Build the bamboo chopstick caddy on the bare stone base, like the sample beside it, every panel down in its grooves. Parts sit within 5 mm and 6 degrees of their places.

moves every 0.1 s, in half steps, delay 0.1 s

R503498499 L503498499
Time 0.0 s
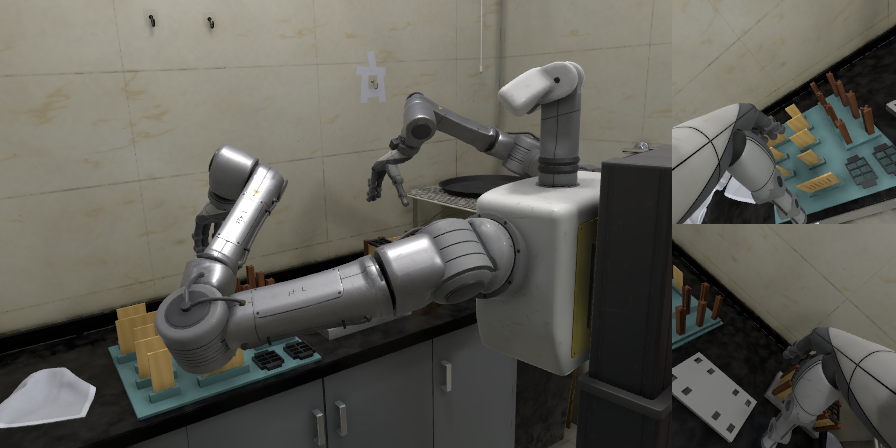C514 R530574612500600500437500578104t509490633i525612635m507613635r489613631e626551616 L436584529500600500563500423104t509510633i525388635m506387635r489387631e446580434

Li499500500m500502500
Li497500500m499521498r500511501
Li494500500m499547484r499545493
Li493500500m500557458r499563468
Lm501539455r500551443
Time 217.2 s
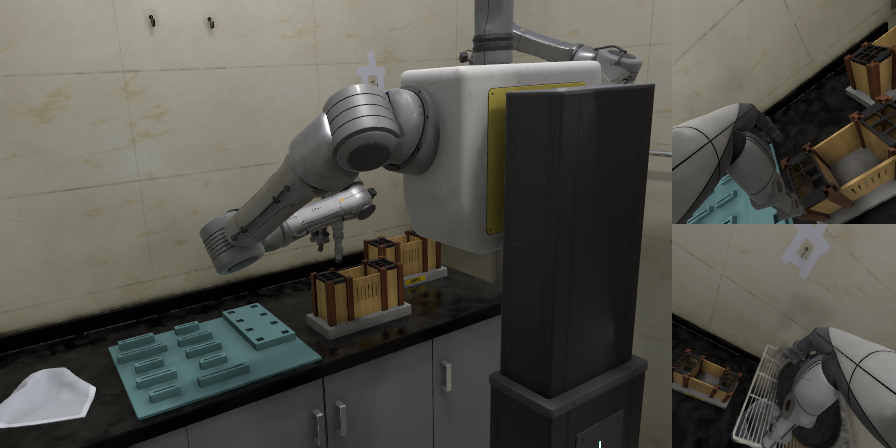C514 R592525667500600500461500592104t509490633i525612635m507613635r489613631e669500594 L490602595500600502551501414063t510503634i516395635m507453578r489457570e446568505

L499476497m500500501r500500501
L499494497
hold
hold
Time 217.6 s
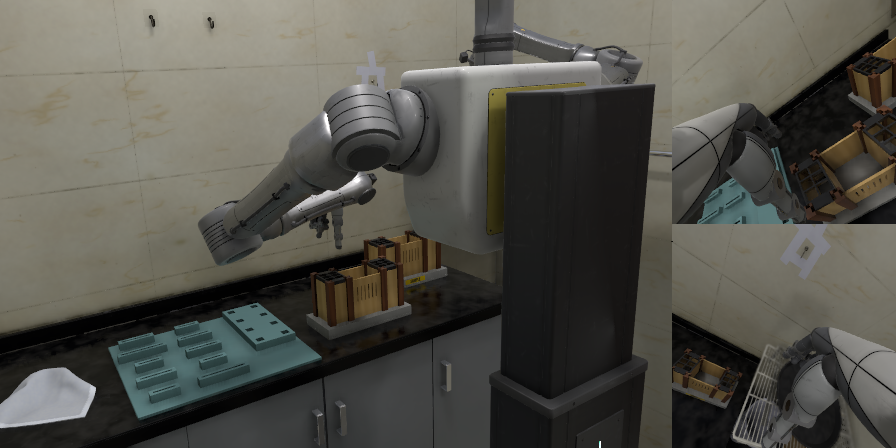C514 R593525667500600500461500592104t509490633i525612635m507613635r489613631e669500594 L490595595500600501551501414069t509507634i516390635m507453580r489457571e445565508

hold
hold
hold
hold
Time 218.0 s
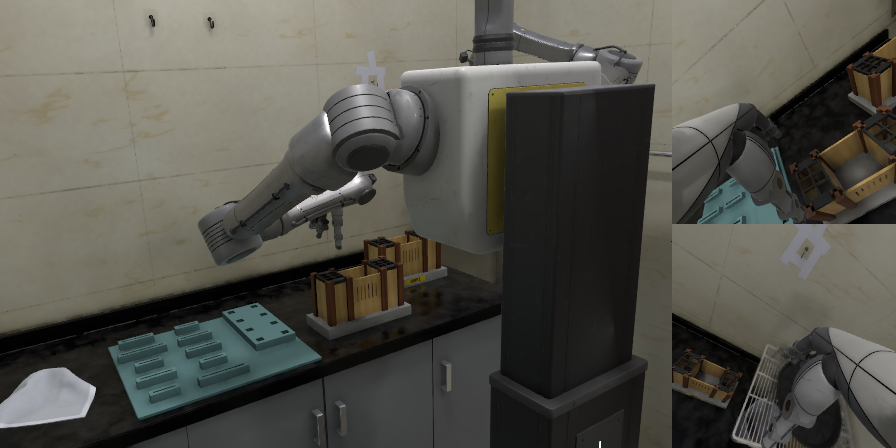C514 R593525667500600500461500592104t509490633i525612635m507613635r489613631e669500594 L490595595499600501551501414069t509507634i516390635m507453580r489457571e445565508

hold
hold
hold
hold
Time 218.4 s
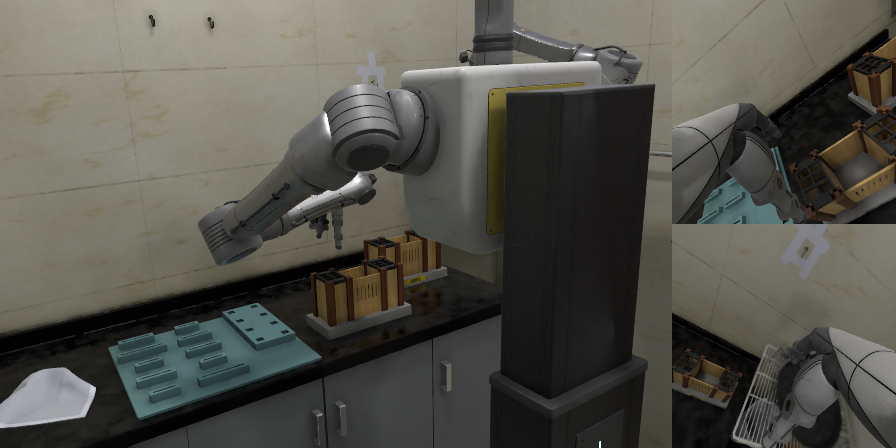C514 R593525667500600500461500592104t509490633i525612635m507613635r489613631e669500594 L490595595499600501551501414069t509507634i516390635m507453580r489457571e445565508

done
